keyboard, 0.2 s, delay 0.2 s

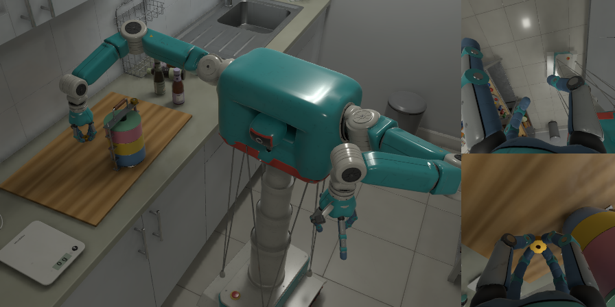R -499 1034 1267, 0 100 0, 92 0 -38, 19, tips 0 -16 123, 16 0 123, 0 16 123, -16 0 123. L 269 867 726, 0 100 0, -99 0 -10, 43, tips 0 28 123, 96 0 109, 0 -28 123, -96 0 108. Base. Camera 1167, 1 66 75, 100 -2 0

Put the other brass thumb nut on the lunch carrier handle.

R> d26 r45 s10 q9 x14
